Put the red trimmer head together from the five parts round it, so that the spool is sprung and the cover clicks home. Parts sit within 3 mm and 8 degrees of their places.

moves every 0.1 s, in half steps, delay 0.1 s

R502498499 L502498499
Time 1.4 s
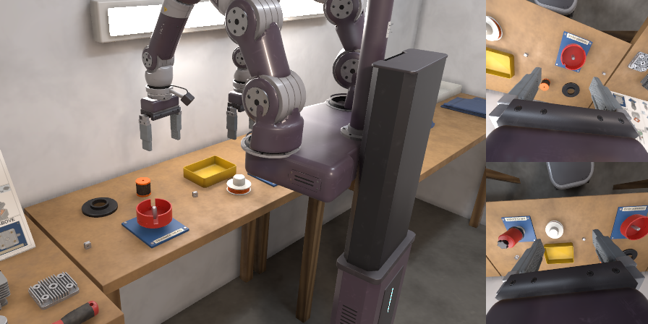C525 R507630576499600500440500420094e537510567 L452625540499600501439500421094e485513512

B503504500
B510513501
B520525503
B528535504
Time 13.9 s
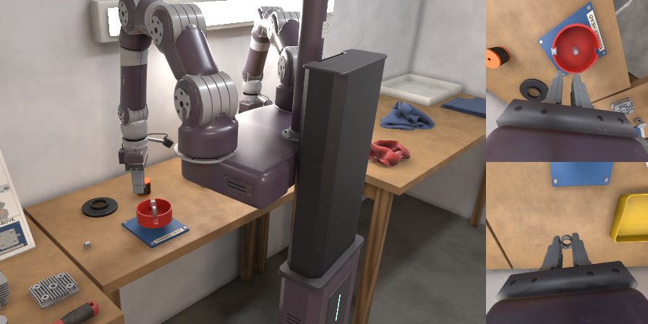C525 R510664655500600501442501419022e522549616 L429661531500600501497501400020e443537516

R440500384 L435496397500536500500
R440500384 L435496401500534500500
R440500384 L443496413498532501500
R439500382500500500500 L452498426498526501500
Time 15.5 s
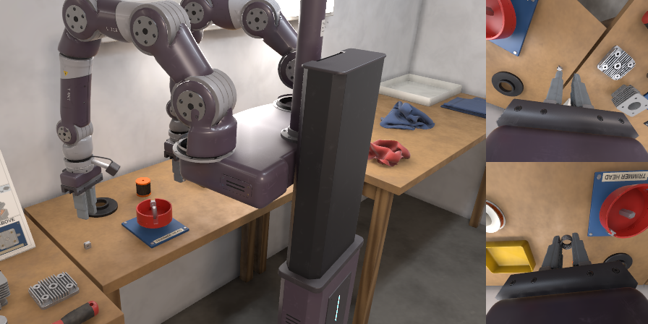C525 R456665557500600501442501419022e475541554 L409660502501600500462501407020e429537494

R448500402
R456500418
R468500439
R479500459
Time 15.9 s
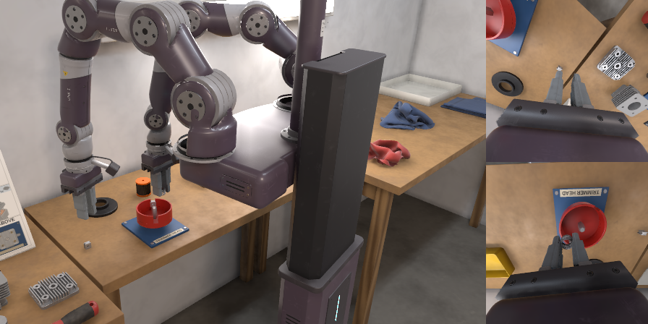C525 R447665540500600501442501419022e473544540 L409660502501600500462501407020e429537494

R490500478
R497500492500500500500
hold
hold
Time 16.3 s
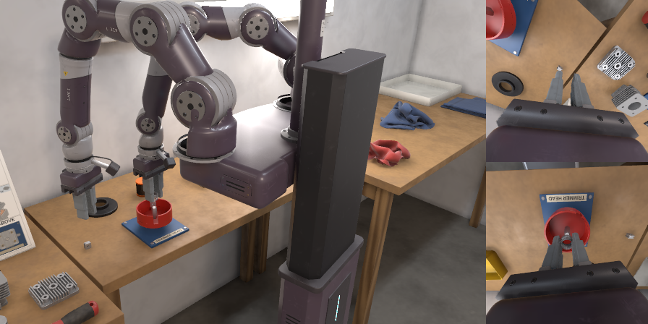C525 R445666536500600500442500419022e473545538 L409660502501600500462501407020e429537494

R503498501
hold
R504498502 L504498502
R505498504
R505498504 L506498501
hold
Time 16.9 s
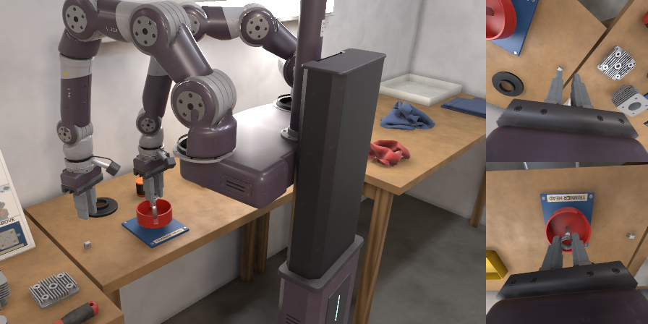C525 R446666537500600500442500419022e473544539 L409660502501600500462501407020e429537494

L503498501
hold
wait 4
R500512500
R497526499
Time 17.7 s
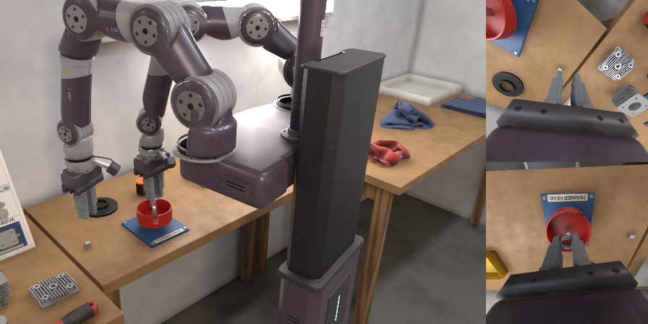C525 R445667537500600500442500419022e472545539 L409660502501600500462501407020e429537494

R500534500
R502536499
R503538501
R503540501
